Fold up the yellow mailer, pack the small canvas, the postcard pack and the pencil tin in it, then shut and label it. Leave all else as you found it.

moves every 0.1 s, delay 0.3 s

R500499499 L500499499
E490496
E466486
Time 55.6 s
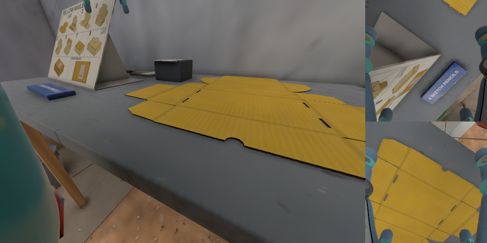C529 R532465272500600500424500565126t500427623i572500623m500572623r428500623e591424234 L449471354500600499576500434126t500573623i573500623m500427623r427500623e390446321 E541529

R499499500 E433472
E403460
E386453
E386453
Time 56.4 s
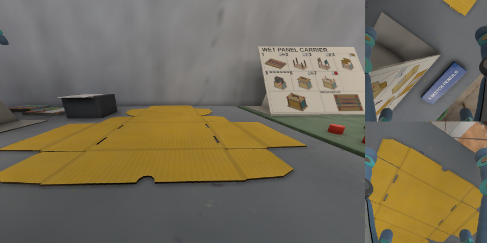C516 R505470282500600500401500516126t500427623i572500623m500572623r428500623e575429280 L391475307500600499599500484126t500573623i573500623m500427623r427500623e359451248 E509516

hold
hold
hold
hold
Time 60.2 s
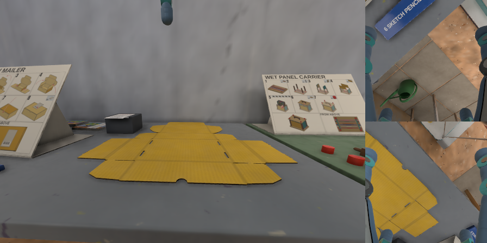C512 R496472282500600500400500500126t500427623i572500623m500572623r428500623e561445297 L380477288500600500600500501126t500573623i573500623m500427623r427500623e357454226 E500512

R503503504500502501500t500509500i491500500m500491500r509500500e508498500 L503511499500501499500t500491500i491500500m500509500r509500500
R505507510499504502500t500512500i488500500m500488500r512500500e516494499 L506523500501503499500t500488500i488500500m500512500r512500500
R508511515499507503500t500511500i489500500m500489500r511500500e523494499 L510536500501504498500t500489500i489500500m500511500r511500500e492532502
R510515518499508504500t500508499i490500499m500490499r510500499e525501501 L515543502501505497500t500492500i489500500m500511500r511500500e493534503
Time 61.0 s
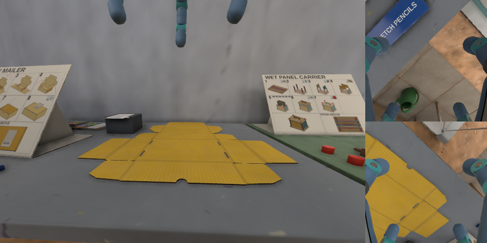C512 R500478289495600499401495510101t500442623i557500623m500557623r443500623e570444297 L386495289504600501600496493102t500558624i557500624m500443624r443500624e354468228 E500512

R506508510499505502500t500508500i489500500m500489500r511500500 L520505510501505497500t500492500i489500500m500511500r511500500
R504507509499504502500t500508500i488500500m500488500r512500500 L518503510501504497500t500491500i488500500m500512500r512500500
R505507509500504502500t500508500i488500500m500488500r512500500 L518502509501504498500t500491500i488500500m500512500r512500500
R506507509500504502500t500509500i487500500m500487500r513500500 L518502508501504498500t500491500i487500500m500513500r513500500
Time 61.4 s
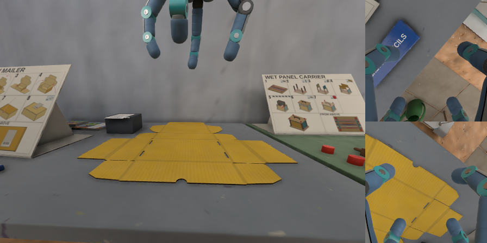C512 R504484296489599497403490522081t500450623i543500623m500543623r456500623e578450298 L397502294508600502598492483082t500551624i544500624m500456624r456500624e355461231 E500512

R506509512499505503500t500512500i488500500m500488500r513500500 L523503511501505497500t500488500i487500500m500513500r513500500
R510516519498509504500t500512500i494500500m500494500r506500500 L536506519502508496500t500488500i494500500m500506500r506500500
R514521526498511505500t500512500i495500500m500495500r505500500 L548508526503511495500t500487499i495500499m500505499r505500499
R515523528498512506500t500506500i496500499m500496499r505500499 L552508527503511494500t500496499i494500498m500506498r506500498e524523549
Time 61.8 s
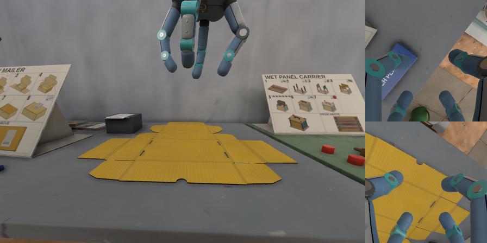C512 R506489302485599497405486529052t500462623i528500624m500528624r472500624e584455299 L407504299513599503596488475053t500538624i528500624m500472624r472500624e356473245 E500512

R514523527498512506500t500511496i480500492m500480492r520500492 L552508526502511494500t500488495i479500491m500521491r521500491e526515544
R514523527498512506500t500505500i499500500m500499500r501500500e519526498 L551508526503512494500t500495500i499500500m500501500r501500500e529513541
R515523528498512506500t500509496i489500495m500489495r510500495 L551509526503512494500t500490497i489500495m500511495r511500495
R515523527498512506500t500500502i508500503m500508503r491500503 L551510526502511494500t500503502i509500504m500491504r491500504
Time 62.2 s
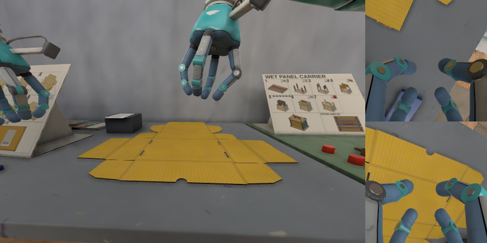C512 R511498312477597497412481544037t500473623i523500623m500523623r478500623e591461299 L426508310521598503591482461036t500527623i522500622m500478622r478500622e363482261 E500512

R514522527498512506500 L551509526503511494500t500502502
R514523527498512506500t500497502r492500503 L551508526503511494500
R513524525499511506500 L551508526503511494500
R510526521499510505500 L551509526503512494500
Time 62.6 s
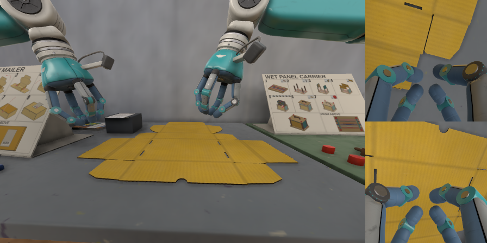C512 R517508325468595498424475560024t500480622i516500621m500516621r483500621e598472297 L449513322530596502580476445024t500521622i516500621m500484621r484500621e378488279 E500512

R505526516499508503500i501500500m500501500 L548513523503511495500
R499525508499504502500 L540521518502508496500
R495522502 L530526511501505497500
R495517499 L517525504
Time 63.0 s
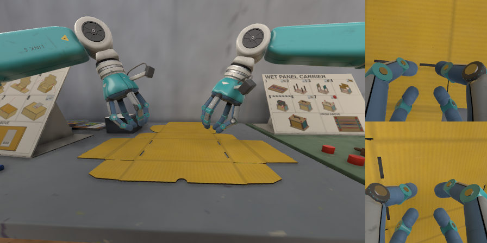C512 R522520335460592502437471572031t500478623i522500623m500522623r478500623e603480295 L472517334538593499567472431031t500523623i522500623m500478623r478500623e396492291 E500512

R497512499 L507521500501500499500
R498511499 L502516499
R499511499 L501513499
R500511499 L500511499
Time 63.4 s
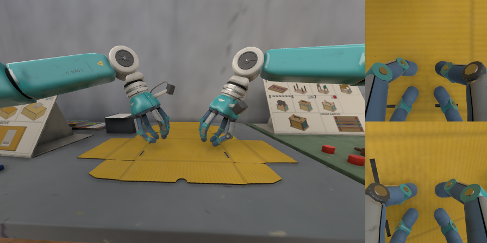C512 R521530337459591502439471573032t500478623i522500623m500522623r478500623e602487295 L483530338541591498561471427032t500523623i522500623m500478623r478500623e408499295 E500512

R501508496e502501499 L500508495
R502507488500499500500 L502506487500499500500
R503506481t500497502r498500501 L503505479m500498501r497500501
R505505476499498499500t500494503r496500502 L504503475499499500500m500496502r495500502
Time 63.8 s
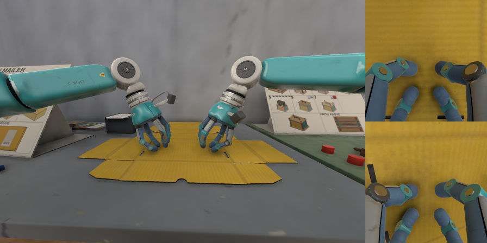C512 R520534337459591502439471573030t500479622i522500623m500522623r479500622e601489295 L484534339541591499561471426031t500523623i522500623m500479623r479500623e407501294 E500512

R505505475t500492503 L504503474499498500500r493500502
R505504475499499500500t500490504r494500503 L504503474m500495503r493500503
R505504475499498500500t500489504r493500503 L505503473498498500500m500494503r492500503e496510494
R506505475t500488504r493500503 L505503473m500494503r491500503e498510495
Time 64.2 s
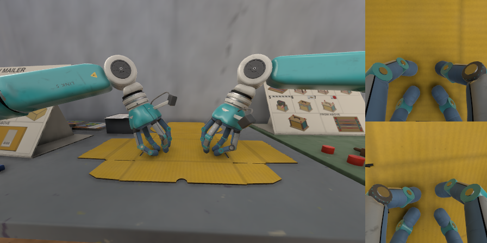C512 R522534330459591502437470572026t500483621i522500623m500522623r481500621e605488294 L485534331541591500563472427029t500523623i522500623m500480622r482500622e405503293 E500512

R506505475498498500500t500488504r493500503 L504503474499499500500m500494503
R505505477t500487504r492500503 L503504476499498501500m500493503r491500503
R504505481499499499500t500487504 L503504480r490500503
R503506488t500486504r492500503 L501504488m500492503
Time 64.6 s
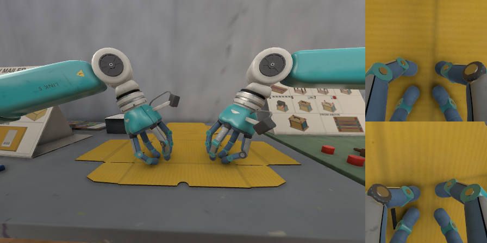C512 R524534319459591501435470570028t500482621i522500623m500522623r480500622e612488290 L487534319542591501564472429030t500523623i522500623m500479622r480500622e402506290 E500512

R502506494r491500503 L500504494r489500503
Rt500485505r491500504 Lm500492503r489500503
Rt500485505 L499504497
R503502497t500484505r491500504 L498500498m500492503r489500503
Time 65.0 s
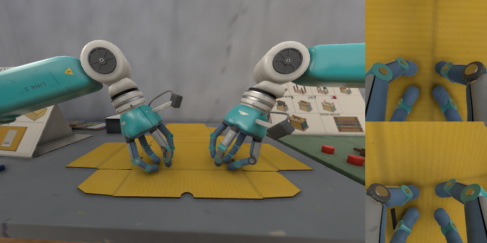C512 R525534315459591502435470569029t500480622i522500623m500522623r479500622e614488289 L488534315541591502565472430031t500523623i522500623m500479623r479500622e402506290 E500512

R505493499498502499500r490500503 L495490501499501500500
R510485506500503498500t500487503 L489482510501502502500
R517483518504503495500t500493502r498500500 L479483523505501506500m500500499r499500501
R525487529508503491500t500507498r505500498 L471489531508499510500m500505498r506500499
R528493534510503489500t500511497r507500497 L468494536510498511500r508500498
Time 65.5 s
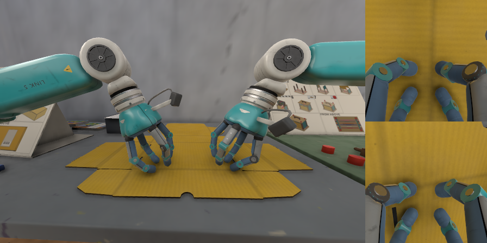C512 R526532315460592501435471571040t500469626i522500623m500522623r472500626e615486288 L487532315541591501565472429037t500523623i522500623m500473625r471500625e401503290 E500512

R530496534510502488500 L468496537510497511500m500504499
R530496534510502488500t500505498r503500499 L468497537510497511500
R529496535511502488500 L467497537511498511500
R530497535511502488500t500501500e499490501 L467497537511498511500
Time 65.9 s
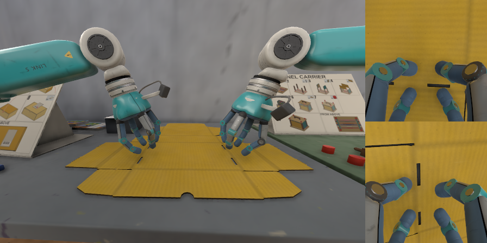C512 R536528327471595512435471570037t500472625i522500623m500522623r475500624e615481288 L476528328529595511568488428034t500523623i522500623m500475624r474500624e398497291 E500512

R529498534510502489500e500491500 L468498536510498511500
R529500532509502490500 L469499535510498510500
R526503528508502491500 L472502531509498508500
R520508519 L478508522505499505500
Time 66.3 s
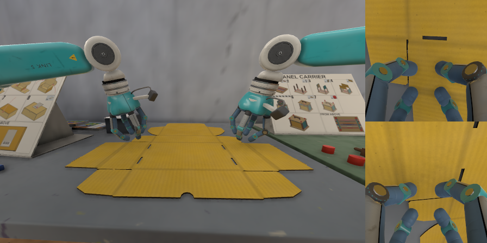C512 R551526345491595529432473568032t500477623i522500623m500522623r477500623e615476289 L459527347510595528571513430032t500523623i522500623m500477623r477500623e395490292 E500512

R513511510 L486512512
R506511504 L494512504
R501510500 L498510500
R499509498 L500509499
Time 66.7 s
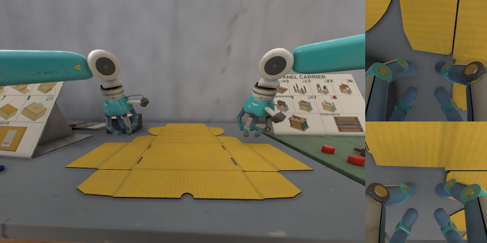C512 R561530356501593537430474567032t500477623i522500623m500522623r477500623e615478289 L448530359500593537570527434032t500523623i522500623m500477623r477500623e394490291 E500512

R500507496 L502508496
R501503490 L504504488e497508497
R503502485500499500500 L504502481499499500500
R504502482t500497501 L505501478t500504501
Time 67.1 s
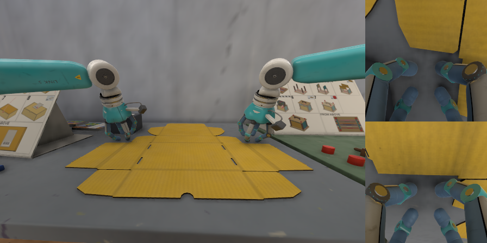C512 R562534357501593537431474567032t500477623i522500623m500522623r477500623e615480289 L446534360500593538570527434032t500523623i522500623m500477623r477500623e394491291 E500512

R504502481500499500500i502500501 L506501478500499500500r497500501
R504501481t500496501 L506501478500499500500t500505502
R504501481499499500500t500495502i504500502 L505501477t500506502
R504501482t500494502 L505501478499499500500r496500501
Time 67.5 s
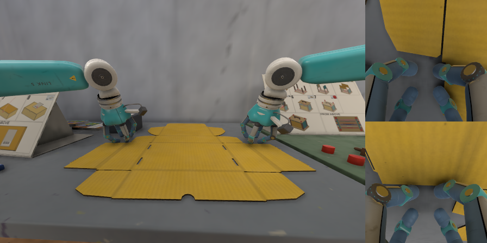C512 R563534352501592538430473566029t500480622i521500622m500522623r477500623e619479286 L448535354500593538570527434029t500519622i522500623m500477623r479500622e392493289 E500512

R503501485i505500502 L505501482t500507502
Rt500494502 L503501490r496500502
R501502496i505500501
Rt500494502 Lt500507503r496500502
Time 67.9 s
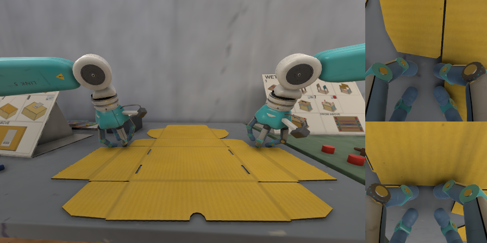C512 R565534344500592538429473565030t500479622i521500623m500522623r477500623e624479282 L451535344500593538571527435030t500520622i522500623m500477623r479500622e389494287 E500512

Ri505500501
Ri505500501
R501498498499500501500t500493503i505500502 L501498498t500507502
R502488497498502502500 L504489498499500499500t500508502r495500501
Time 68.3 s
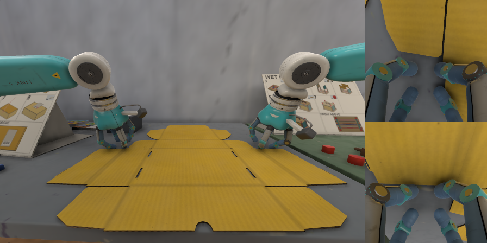C512 R565534343500592538429473565030t500479622i521500623m500522623r477500623e624478282 L451535343499593538572527435031t500521622i522500623m500477623r478500623e389494287 E500512

R505482493494506507500i503500501e506488494 L512483494497500497500
R510486484487514516500t500501499i498500499 L526487486494501493500t500499500r501500499
R515494476482521523500t500504498i497500499 L538496479491502489500t500495499r503500499
R516498472479523526500t500505498 L543500477490503488500
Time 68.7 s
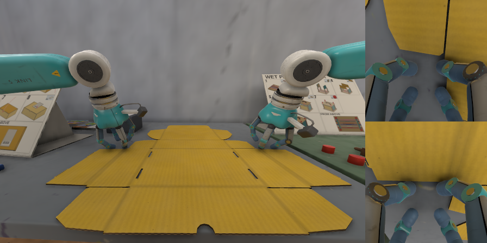C512 R566532342499593536430474566035t500474625i525500624m500522623r477500623e625477281 L452533342500593537572525435036t500526624i522500623m500477623r475500624e390493288 E500512

R516498472479522526500t500503499 L543501477489503488500t500497499
R516498472479522526500 L543501476489503488500
R515499474481521525500 L543500476489503488500e521517504
R512501479484518521500 L542500477490502488500e522518503
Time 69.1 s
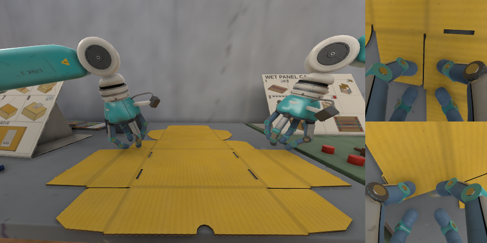C512 R570529333477596516460476588033t500476623i524500624m500522623r477500623e633476272 L467531335514596525572507431034t500524624i522500623m500477623r476500623e396495291 E500512

R508505485488512516500 L537502480491502489500
R504512492494505512500 L528505484493502492500
R501513497499501508500 L518508490495501495500
R500507499 L509512495
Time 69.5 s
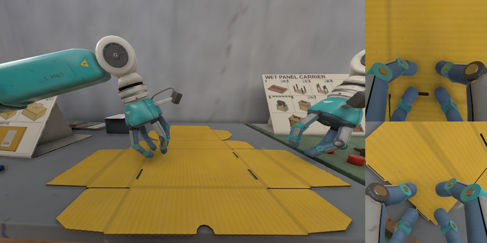C512 R576529322446584502495495600032t500477623i523500623m500522623r477500623e641477259 L487531324532594509569483429033t500523623i522500623m500477623r477500623e405502293 E500512

L502512498500500499500
Rr496500501 L500511499
L500510499m500497502
Rr495500502 Lm500495503r495500503
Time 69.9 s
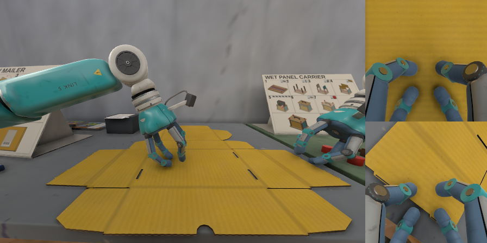C512 R577533320436577501500499600032t500477623i523500623m500522623r480500622e643480256 L496534320540591501565472430031t500523623i522500623m500479622r479500622e410506293 E500512

Rr494500502 Lr494500504
R497502498r493500502 Lm500493504r493500504
R493501496r493500502
R490500495r493500502 Lm500492504r492500505
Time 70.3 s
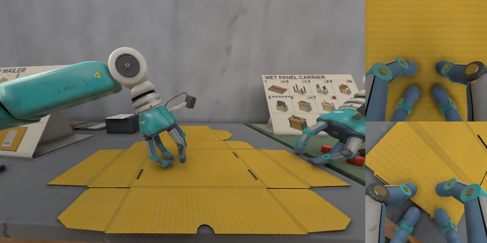C512 R577533320436577501500499600032t500477623i523500623m500522623r481500622e643480256 L496535320541591502565472430029t500523623i522500623m500481621r481500621e410506293 E500512

R491501497r493500502 Lm500491505r491500505
R492502498 L501510499499501500500m500490505r490500505
R493502498 Lm500489505r489500505
R494501498r498500502 Lr488500505
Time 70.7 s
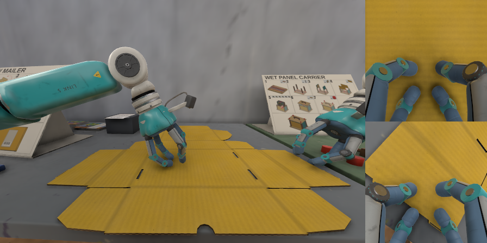C512 R575533319436577501501499600032t500477623i523500623m500522623r477500623e643480256 L496535320541591502565472430029t500523623i522500623m500481621r481500621e410506293 E500512

R494499498 Lm500488505r487500505
R494495498r501500502 Lm500487505r486500506
R494492498r503500501 Lm500486505
R494489498r506500499 Lm500485505r485500506
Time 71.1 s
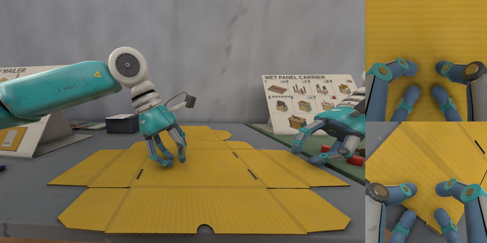C512 R575532319437577501501499600032t500477623i523500623m500522623r473500623e642479256 L496535320541591501565472429029t500523623i522500623m500481622r481500621e410506293 E500512

R493485499r510500498 Lr484500506
R490483500r513500497 Lm500484505r483500506
R485482500r517500496e497493506 Lm500483505r482500506
R481483500r520500495 Lm500482505r481500506
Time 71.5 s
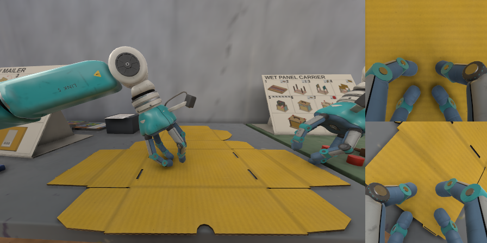C512 R573528318436577501501500600032t500477623i523500623m500522623r466500626e642478256 L496535320541591501565472429029t500523623i522500623m500481622r481500622e410506293 E500512

R478486500r525500493 Lr480500506
R477491500r529500492 L500511499m500482505r479500505
R480495500r530500491 Lm500482505
R489499500r523500493 Lr479500505
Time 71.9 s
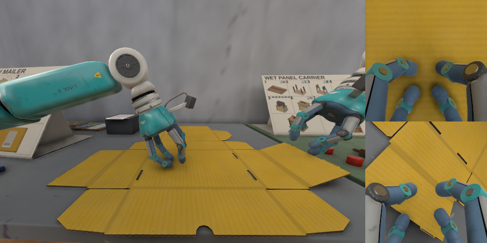C512 R570521319438578501501499600032t500477623i523500623m500522623r461500626e641475258 L496535320541591501565472429030t500523623i522500623m500480622r481500622e410506293 E500512

R509497500r509500498
R521492500500500499500r492500504 L499507499498498500500
R513489501500500493500r487500506 L494495499497495498500r478500505
R495489501501497488500r487500505 L483487499495491497500
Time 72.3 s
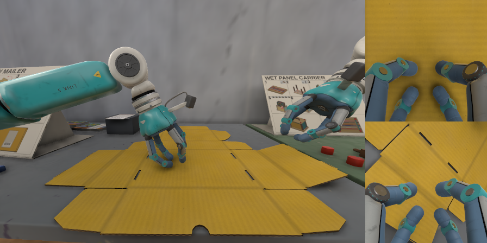C512 R565519318437577500500500600032t500477623i523500623m500522623r489500618e641475260 L496535320541591501565472429032t500523623i522500623m500478623r480500623e410506293 E500512

R471492500504492488500 L464486500492486496500
R455496499507488491500 L451488500490483494500m500504499r504500499e458506480
R448500498509484494500e476505536 L445495500490482494500m500513497r515500497e455508473
R447502499511481496500e473505536 L444499499490483495500m500514496r516500496e457505470
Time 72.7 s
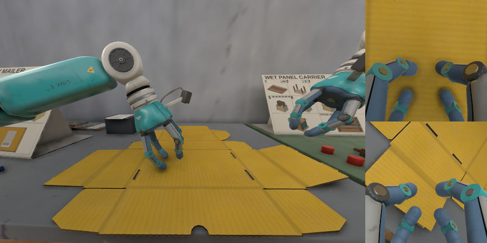C512 R567515318446584500497498600032t500477623i523500623m500522623r480500623e639472263 L491531319544590500571466438047t500523623i522500623m500463627r461500628e402506290 E500512

R447502499511480498500e470506535 L445499499490484495500r512500497
R447503499510481498500 L445501499490484495500r506500498
R447503500511481498500 L445501499490483496500
R452510499510481498500 L449501499490484496500m500501500
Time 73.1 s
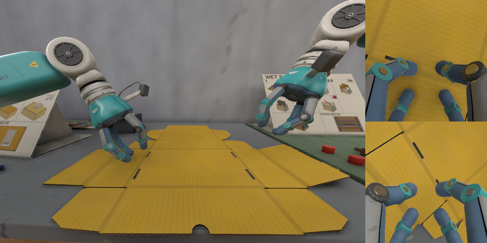C512 R548515318453588500475487596032t500477623i523500623m500522623r478500623e630474275 L470529319550586499580453462037t500523623i522500623m500473625r471500625e387508281 E500512

R465524498508483497500 L458502499492487496500
R478535499507487497500 L471506499494491495500
R489533499505492498500 L486512500497496494500
R496526499502496499500 L496514499499499494500
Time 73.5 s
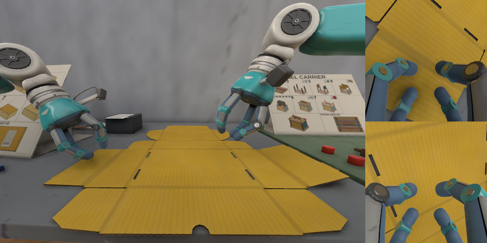C512 R525518318456590500447475581032t500477623i523500623m500522623r478500623e614477289 L446529319557582500582443490033t500523623i522500623m500477623r477500623e372507266 E500512

R499521499501498500500 L499508499
R500516499
Lm500496501
R500510500t500497502r497500501 Lm500495502
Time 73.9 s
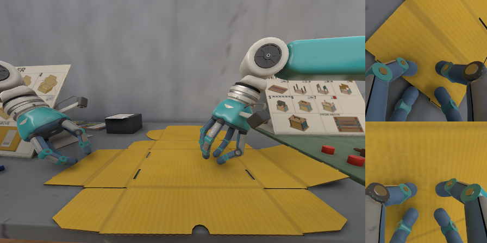C512 R519532318460592500436472571032t500477623i523500623m500522623r478500623e608485293 L438534319564577501577436500030t500523623i522500623m500480623r477500623e368509258 E500512

Rt500495503r496500502 Lm500494502
Rt500494503r495500502 Lm500493502
Rt500493504r494500503 L502499500500500502500m500492502
Rt500492504 L503492500500501510500m500491502
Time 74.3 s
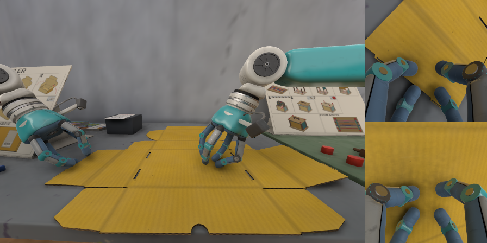C512 R519534319459591501435470570028t500481621i523500623m500522623r481500622e608486293 L438534319564577501577436500028t500523623i522500623m500482622r477500623e368509258 E500512

Rt500491505r493500503 L502486501500501513500m500492502
Rt500490505r492500503 L499485501499500508500m500498501
Rt500489505r491500504 L496492501499500500500m500503500
Rt500488505 L495501501500500493500m500504499
